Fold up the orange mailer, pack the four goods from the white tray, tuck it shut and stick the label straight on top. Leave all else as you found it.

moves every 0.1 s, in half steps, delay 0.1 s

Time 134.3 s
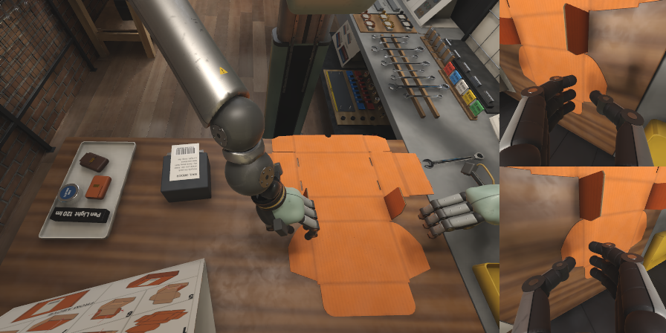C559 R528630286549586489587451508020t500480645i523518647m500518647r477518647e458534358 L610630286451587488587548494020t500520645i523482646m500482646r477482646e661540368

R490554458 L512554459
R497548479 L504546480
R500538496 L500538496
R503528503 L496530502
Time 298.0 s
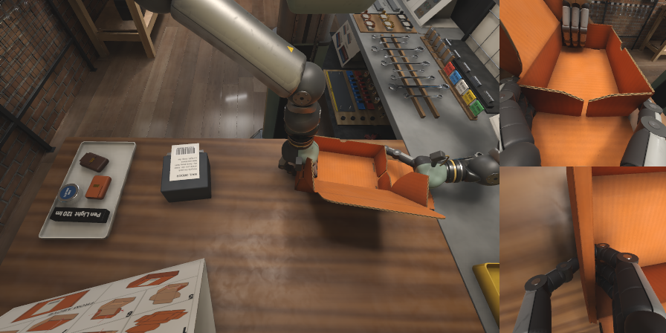C559 R538646334516599497597484483003t500488642i523509644m500509645r477509644e466535355 L596642330409538515517500599126t500588636i523416640m500417641r477420643e675567385

Lt500486507i500506503m500501500r500515506
Rt500520490i500488494r500489495 Lt500499501i500501501m500501500r500501501
Lt500501500i500499500m500499500r500499500
Lt500500499i500500499m500499499r500500499
Lt500499500i500500499m500498499r500500499
Lt500499500i500500499m500498498r500499499
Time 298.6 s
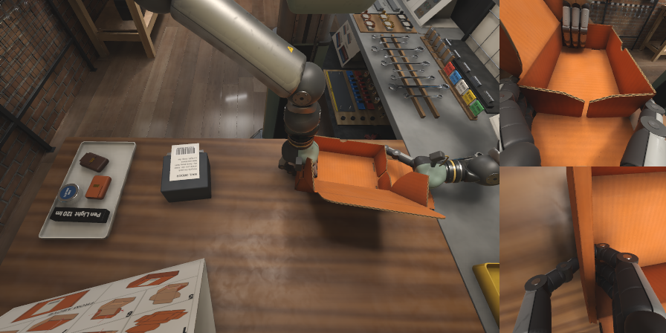C559 R538646334516599497597484483003t500488642i523509644m500509645r477509644e466535355 L596642330409538515517500599126t500592634i523414639m500416641r477418642e675567385

Lt500503497i500496497m500495496r500495497
Rt500519491 Lt500509493i500489494m500488493r500487491
R503502503499500498500 Lt500513489i500485491m500487492r500483489
Lt500509492i500490493r500488492
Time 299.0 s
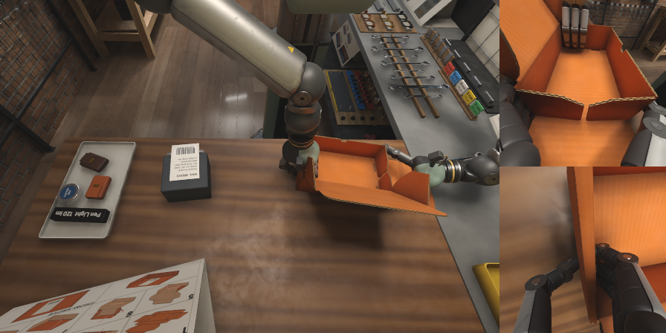C559 R538646334516599497597484483003t500488642i523509644m500509645r477509644e466535355 L595642330409538516517500599126t500593633i523411637m500413638r477415640e675567385

Lt500503497i500497498
Lt500499501
Lt500498502
Li500501500
L501498502
Rt500518492i500487493m500489495r500488494 L507496501
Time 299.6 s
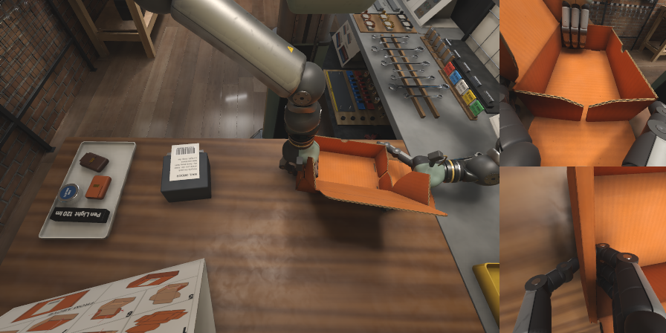C559 R538646334517599497597483483003t500488642i523509644m500509645r477509644e466535355 L595642330409538516517500599126t500600627i523401631m500402631r477402631e675567385

L515494500500498500500
L525492497
L535486495499500498500e507478497
L543476494499500494500
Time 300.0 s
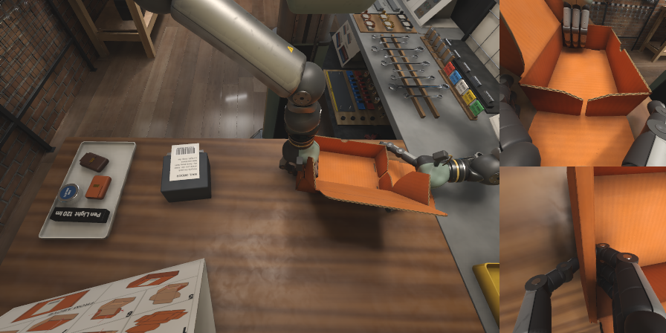C559 R538646334517599497597483483003t500488642i523509644m500509645r477509644e466535355 L598641330409538515516500599126t500600627i523404632m500402631r477402631e676566386

L536474497499500494500
L517486499
hold
hold
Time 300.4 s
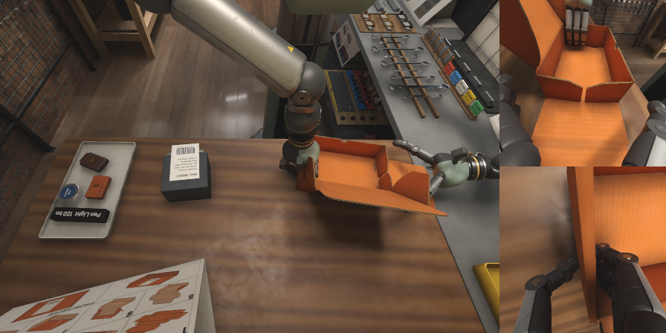C559 R538646334516599497597483483003t500488642i523509644m500509645r477509644e466536355 L606637329410541514516500599126t500600627i523404632m500402631r477402631e679561386

hold
hold
Rt500517493i500486493 L512474508497500493500t500499501i500502501m500502501r500502501
L522450514496502486500t500496504i500505503m500506503r500506503
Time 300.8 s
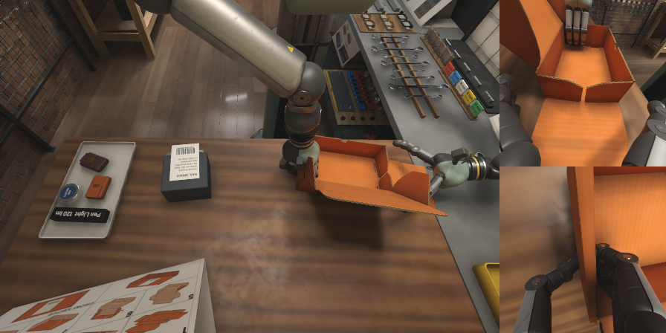C559 R538646334517599497597483483003t500488642i523509644m500509645r477509644e466536355 L606637329410541515516500599126t500600627i523404632m500402631r477402631e679561386

L513436525494502481500t500492507i500508506m500509506r500509506
L499436536491504475500t500490509i500511507m500510507r500510507
L483434545488506473500t500488509i500510507m500511508r500511508
L468438552485508472500t500487509i500510507m500511508r500511508
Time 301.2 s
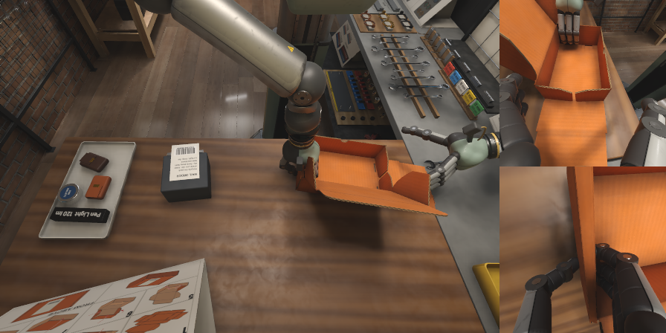C559 R538646334516599497597483483003t500488642i523509644m500509645r477509644e466535355 L608624334418556513518503598126t500593634i523413639m500412638r477412638e687551393

L455454560484510474500t500487508i500510506m500512507r500512507e515460518
L445468567485510476500t500487507i500512505m500512505r500512505
Ri500485492r500487494 L441486568486510480500t500489505i500512503m500512503r500512503
L440500567487512482500t500491503i500511502m500511501r500511501
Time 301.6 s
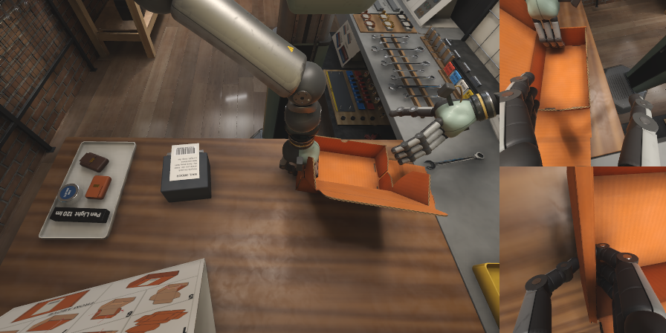C559 R538646334516599497597483483003t500488642i523509644m500509645r477509644e466535355 L597615348431572511526510596126t500579643i523426646m500426646r477426646e691543398

L433508561491512484500t500493501i500509500m500510500r500510500
L429514552492512488500t500495500i500509500m500510500r500510500
L426520544495512489500t500494500i500505500m500505500r500505500
L424524532499512492500t500492500i500505500m500504500r500504500
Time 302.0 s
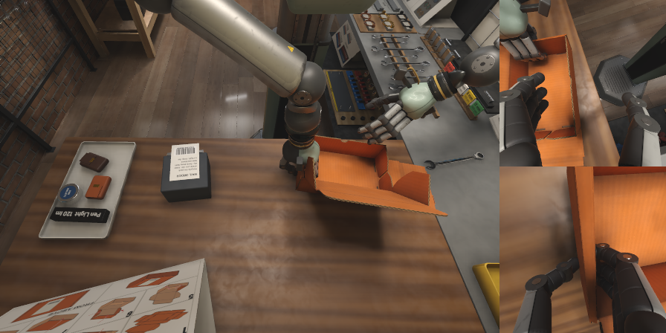C559 R538646334516599497597483483003t500488642i523509644m500509645r477509644e466535355 L585618359440579511534513593115t500571645i523437647m500438647r477438647e687543393

L425528514502512495500t500491500e438510431
L428530502505510498500t500494502i500505501m500505501r500505501
L437526496506508499500t500501500i500501500m500501500r500501500
L447522495504506500500t500499499
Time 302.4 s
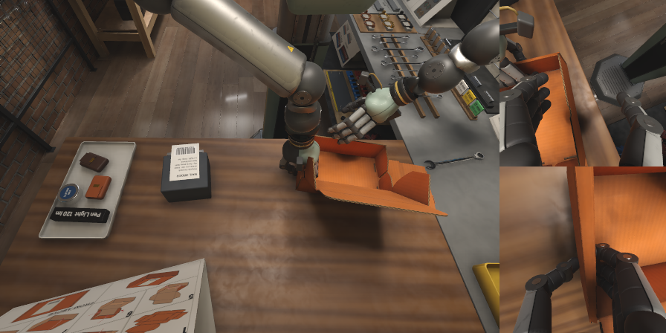C559 R538646334517599497597483483003t500488642i523509644m500509645r477509644e466536355 L567625362445582519544509590102t500562646i523443647m500443647r477443647e674546378

Rt500516493i500485491m500488494r500487493 L459518497t500498500i500501500m500501500r500501500
L464516499503502501500t500485501i500507501m500507501r500507501
L470514501t500498500i500499500m500499500r500499500
L476510500
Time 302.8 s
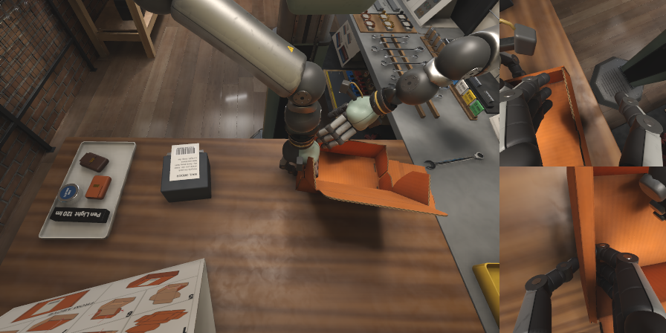C559 R538646334517599497597483483003t500488642i523509644m500509645r477509644e466536355 L558629361446581522546506589093t500557646i523446647m500446647r477446647e665550371

L486506502
hold
hold
hold
hold
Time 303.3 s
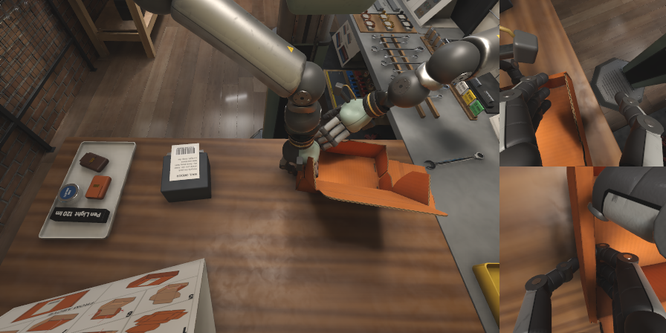C559 R538646334517599497597483483003t500488642i523509644m500509645r477509644e466536355 L555630361446581522546506589099t500559646i523442647m500442647r477442647e662552369

L498504501
Rt500515494i500484491 L495508502
L495510502
L498510501
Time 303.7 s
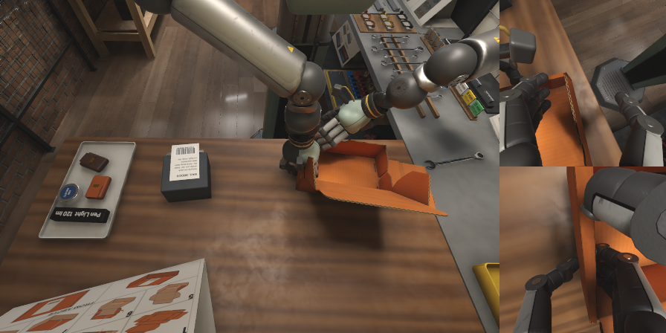C559 R538646334517599497597483483003t500488642i523509644m500509645r477509644e466536355 L554632361445581522546506589100t500559645i523442647m500442647r477442647e661553369

L503512501
L504512500
L507516501
L511522500i500501500e497502499
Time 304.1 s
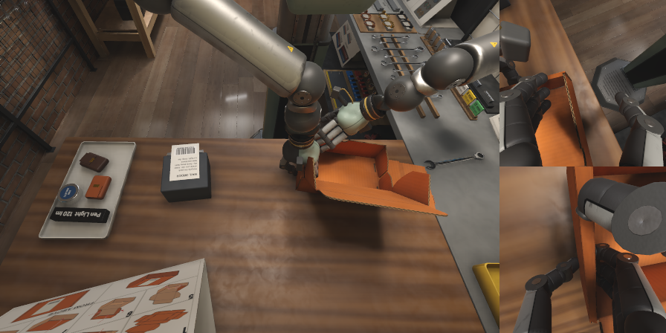C559 R538646334517599497597483483003t500488642i523509644m500509645r477509644e466536355 L554633361445580522546508588100t500559645i523441646m500442647r477442647e661554369

L513528499
L514532496i500503501
L516532497i500504502
L516534497
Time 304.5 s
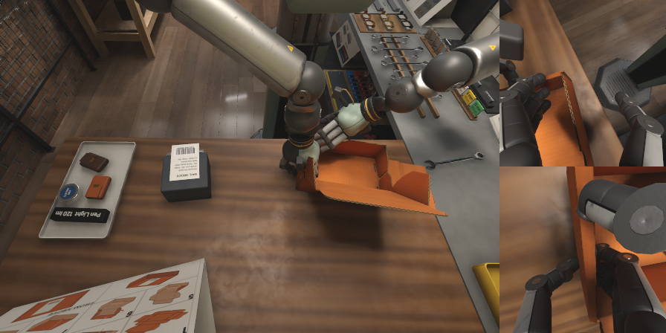C559 R538646334517599496597483483003t500488642i523509644m500509645r477509644e466536355 L555635361442579521548512587100t500560645i523439645m500442647r477442647e663554370

L515532495i500506503
Li500507503
L515530495510492484500i500509504
hold
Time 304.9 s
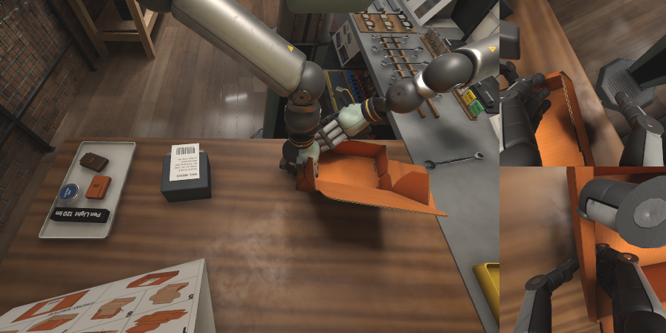C559 R538646334517599496597483483003t500488642i523509644m500509645r477509644e466536355 L555635362441578520548515586100t500560645i523438645m500442647r477442647e664555371

Li500510504
Rt500513495i500485491m500490495r500488494 Li500511503
Rt500509498i500488493m500493497r500491496 Li500512503
Rt500506499i500491495m500495498r500493497 Li500513503
Rt500504499i500493496m500496498 Li500513503
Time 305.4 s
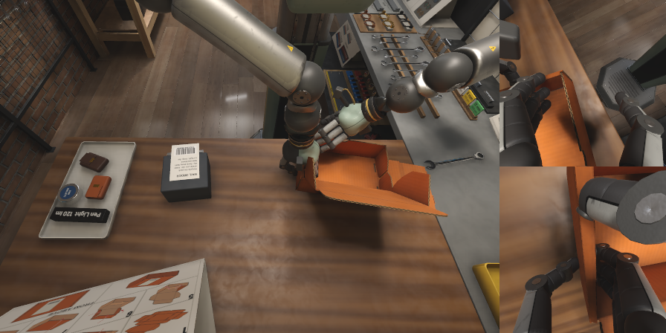C559 R538646334517599496597483483004t500488642i523509644m500509645r477509644e466536355 L555635361441578519548515586100t500560645i523438646m500442647r477442647e664555371

Rt500503499i500494497m500497498r500495497 Li500514503
R501502502i500495498m500498499r500496498
Rt500502499i500496498m500498499 Li500514503
Rt500502500i500497499m500499500r500497499 Li500515503
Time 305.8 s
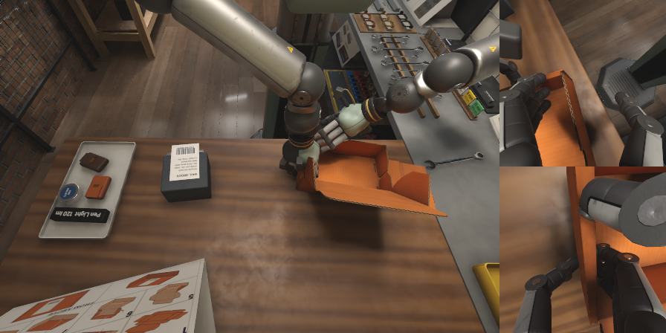C559 R538646334517599497597483483006t500487643i523509644m500510645r477510644e466536355 L555635361441578519548515586100t500560645i523439646m500442647r477442647e664555371

Li500515503
Rt500503500i500496499m500497499r500496498 Li500516503
Rm500497499
Rt500502500i500497499m500498500r500496499 Li500516503
Rt500501500i500499500m500499500r500499500 Li500517503
Rt500499500i500501500m500501500r500501500
hold
Rt500499500i500501500m500501500r500501500 Li500518503
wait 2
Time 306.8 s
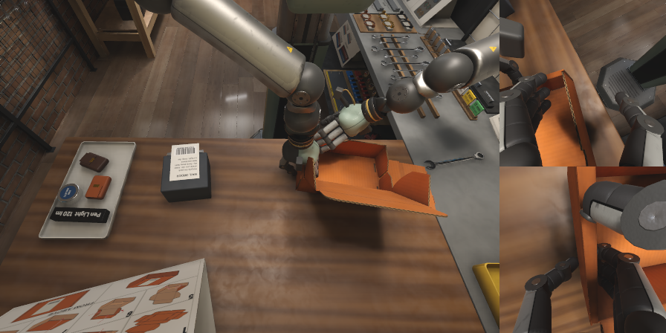C559 R538647334517598497597483483009t500485644i523511645m500511646r477512645e466536355 L555635361441578519548515587100t500560645i523441646m500442647r477442647e664555371

Li500518502
hold
R501498497500498500500 Li500519502
R502496495
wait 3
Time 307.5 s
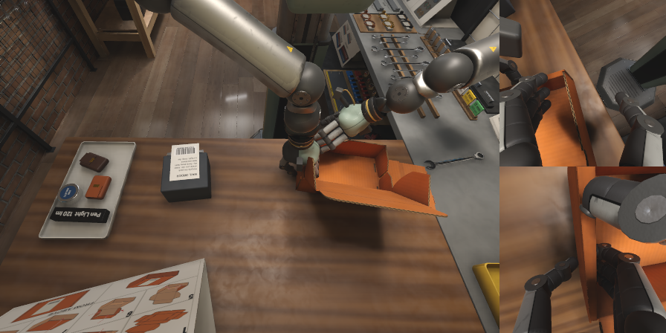C559 R538646334517598497597483484009t500484644i523511645m500511646r477512645e466536355 L555635361441578519547515587100t500560645i523441646m500442647r477442647e664555371

Rt500500499 L518536501i500519502
L518540501
L521542502
L521542502
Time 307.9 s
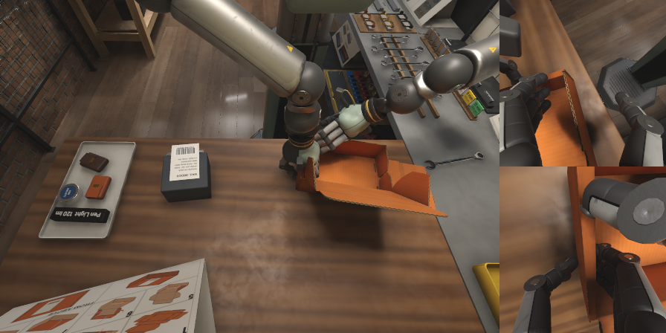C559 R538646334517598497597483484009t500484644i523511645m500511646r477512645e466536355 L555635361440578518548516587100t500560645i523441646m500442647r477442647e664555372

Li500520503
L520540500
hold
Li500521503
hold
Li500522503
L518538501
L515530500
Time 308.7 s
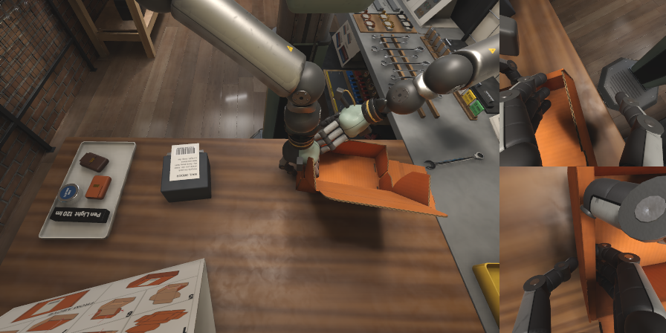C559 R538646334517598497597483484009t500484643i523511645m500511646r477512645e466536355 L555636361440578518548517586100t500560645i523440646m500442647r477442647e665556372

L512522501i500523504
L508514503
L504506505i500522503
L501500506
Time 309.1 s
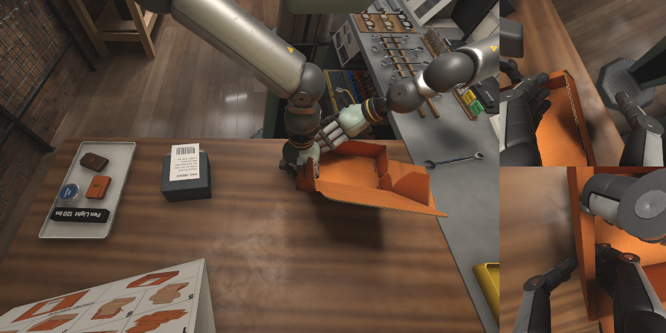C559 R539646334517598497597483484009t500484643i523511645m500511646r477512645e466536355 L555634360442579519547514587100t500560645i523444648m500442647r477442647e664555371

L500494509i500519501
L500490511i500516500
L500486509i500508500
Li500488499
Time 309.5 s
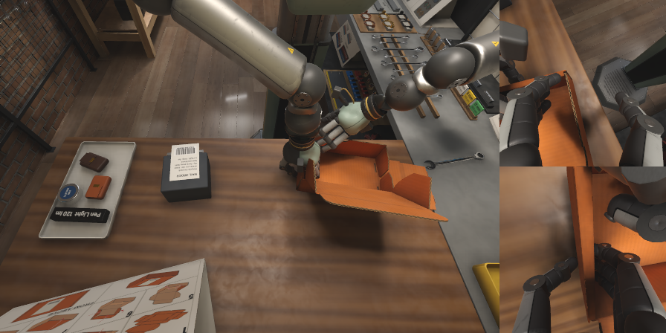C559 R539646333517598497597483484010t500484643i523511645m500511646r477512645e466536355 L555633361445581521546508589100t500560645i523461649m500442647r477442647e662553370

Li500483498
L501498502i500484498
Li500491498
Rt500498502i500502502m500501501r500502502 L505498502t500495500i500500499m500501500r500501500
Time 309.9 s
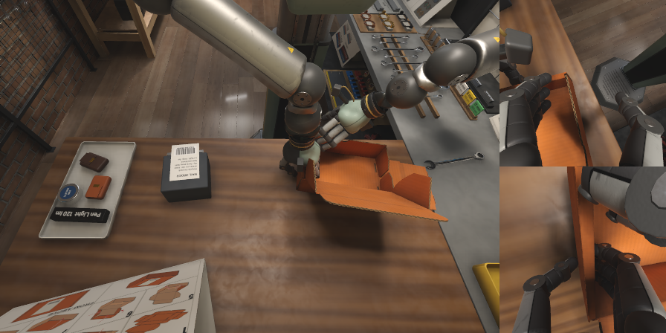C559 R539646333517598497597483484010t500484643i523511645m500512646r477512645e466535355 L555631361446581522546507589100t500560645i523446648m500442647r477442647e661552369

Rt500501502i500499502m500497501r500498502 L523488503t500492500i500506500m500505500r500505500
R499500503t500502501i500498501r500497501 L544472504498498501500t500489500i500509500m500508500r500508500
Rt500504500i500495500m500495500r500495500 L567462507496494500500t500490500i500511500m500510500r500510500e563468542
Rt500505500i500495500m500501500r500494500 L587456509492492497500i500511500m500511500r500511500e573462555
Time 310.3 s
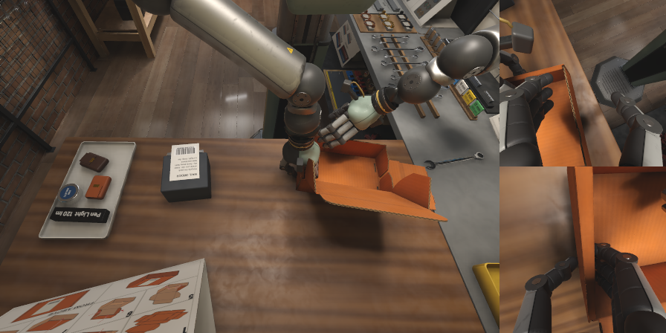C559 R538646333517598497597483484009t500484645i523512647m500511647r477511647e466535355 L559628361446581521545507589089t500553645i523449647m500446647r477446647e666550372

Rt500500499i500495500r500494500 L600452499488494497500t500495500i500511500m500511500r500512500e578458566
Rt500503499i500499499m500498499r500498499 L602452483484500498500t500496500i500511500m500512500r500512500
Rt500508496i500497498m500494498r500497497 L594458455483510501500t500494500i500505500m500511500r500511500
Rt500513495i500495498m500492498r500495497 L583464432484518503500t500493500i500505500m500505500r500505500
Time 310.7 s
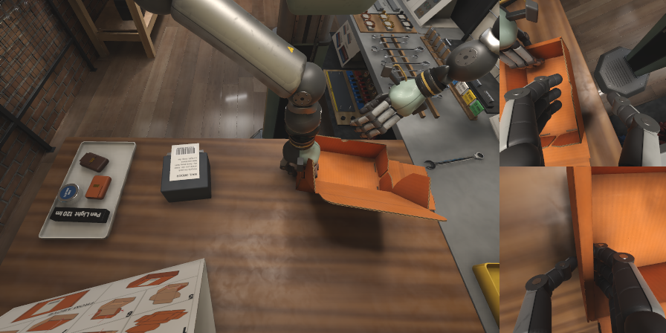C559 R539646334517599497597483484008t500484645i523509647m500510647r477508647e466536355 L583617359446583510543517589067t500546646i523463647m500461647r477462647e683542387

R498500501t500514494i500494497m500493498r500494497 L574470421484524503500t500492500m500504500r500504500
Rt500513495 L561476422484526503500t500499500i500501500m500501500r500501500
L547480435486522502500t500497499i500503499m500504499r500504499e488480488
Rt500512495 L534484454490516502500i500501500m500501500r500501500e492480486
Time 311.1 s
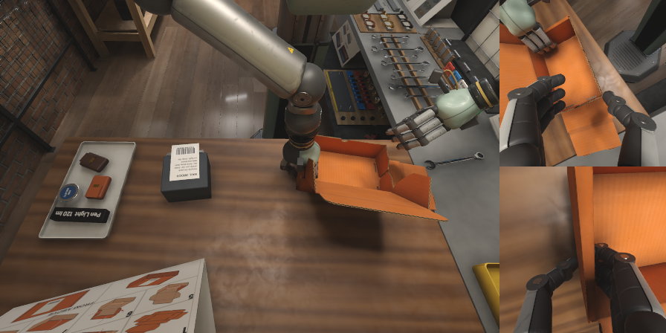C559 R539646334517599497597483484004t500486645i523509646m500508647r477508647e466536355 L599611342445583509556529577057t500540646i523466647m500466647r477466647e687537392

Rr500493497 L518490477496508500500t500495499
Lt500497500i500501500m500501500r500501500
L499500503t500492499i500504499m500504499r500504499
Lt500498500i500500499m500501500r500499500
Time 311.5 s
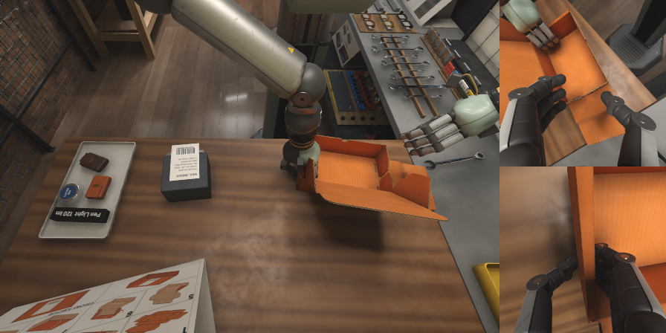C559 R539646334517599497597483484004t500486645i523509646m500508647r477508647e466535355 L602609337445583509560532573052t500537645i523467647m500467647r477467647e686534390

Li500499500m500499500r500499500
hold
R497498503
L496500502
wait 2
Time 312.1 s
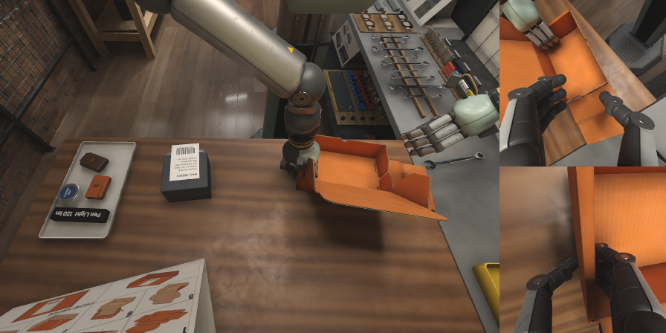C559 R538646334517599497597483484004t500486645i523509646m500508647r477508647e466535355 L602610337445583509560532573049t500534645i523467646m500467646r477468646e686534390

hold
B500496500
B499485500
R495498502 B498470500
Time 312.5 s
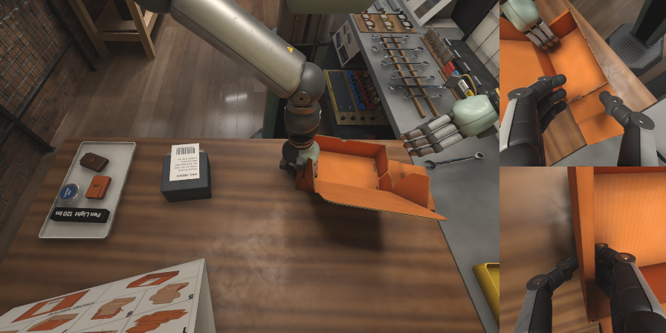C559 R538646334517599497597483484004t500486645i523509646m500508647r477508647e465535355 L602610337445583509560532573049t500534645i523467646m500467646r477468646e685535390

Rm500493497 B498456500
B497447500
B497445500
B497447500
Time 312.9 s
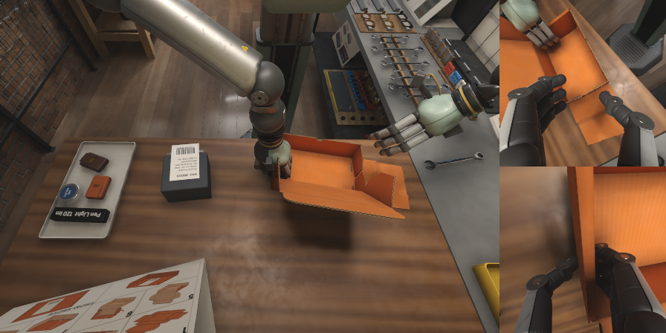C559 R520646334517599497597483484004t500486645i523509646m500508646r477508647e447535355 L584610337445583509560532573049t500534645i523467646m500467646r477468646e668534390

B497456500
L510500502 B498470500
B499485500
hold
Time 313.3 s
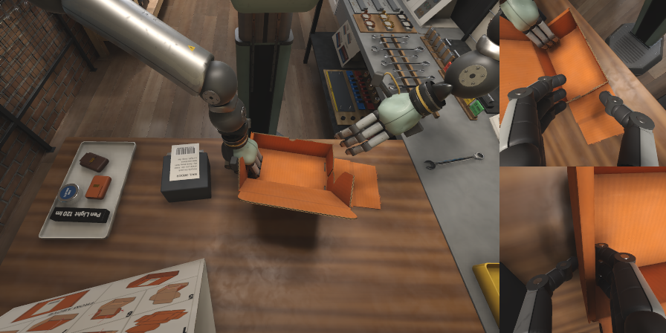C559 R500646334517598497597482484004t500486645i523509646m500508646r477508647e428535355 L564609337445583509560531573049t500534645i523467646m500467646r477468646e648535390

hold
hold
hold
hold
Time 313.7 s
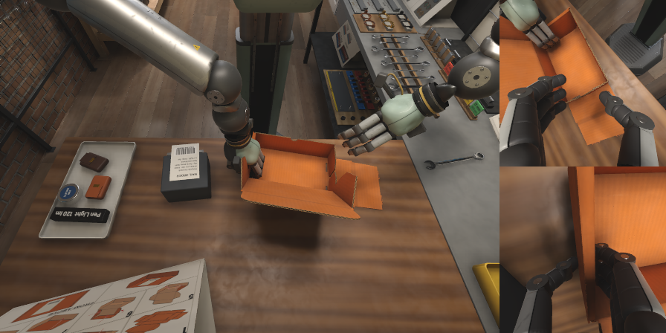C559 R501646334517599497597483484004t500486645i523509646m500508646r477508647e428535355 L565610337445583509560532573049t500534645i523467646m500467646r477468646e648534391

hold
hold
hold
R498498501500498500500 L526504514487508501500
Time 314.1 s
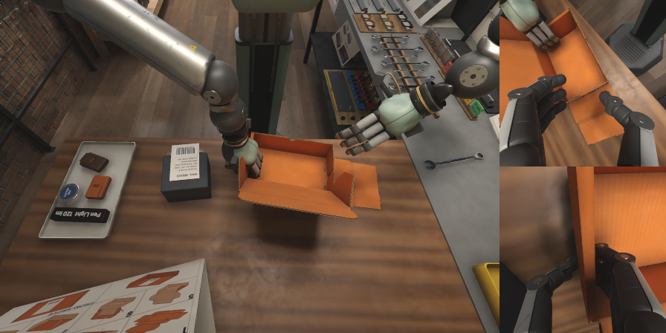C559 R500646334517599497597483484004t500486645i523509646m500508646r477508647e427535355 L564609337445583509560532573049t500534645i523467646m500467646r477468646e648534390

R494498496500496500500 L548510524472518502500t500496500i500504500m500504500r500504500
R489498494500492500500 L555516524462528499500t500493500i500507500m500507500
R486498493500488500500 L548520514457536497500t500495500i500505500m500505500r500505500
R483498488500486500500 L535520500458542495500t500495500i500505500m500505500r500505500
